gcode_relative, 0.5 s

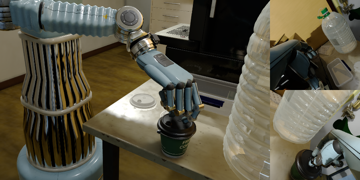R 711 -255 106, 1 0 -100, 98 -21 0, 0, tips 16 71 126, 16 107 127, 7 69 81, -9 63 72, -20 61 63. L 485 49 451, 0 0 -100, -100 0 0, 108, tips 16 -23 126, 25 -155 127, 6 -155 127, -11 -156 122, -28 -156 103. Camera 879 -752 410, -46 78 -43, 85 52 4

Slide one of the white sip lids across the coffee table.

T1 G91 G1 X-38.0 Y28.1 Z40.2 A0.0 B0.0 C15.7 S0.0
T1 M100 (index) 0.4 -1.1 0.0
T2 G91 G1 X-0.1 Y-0.1 Z0.0
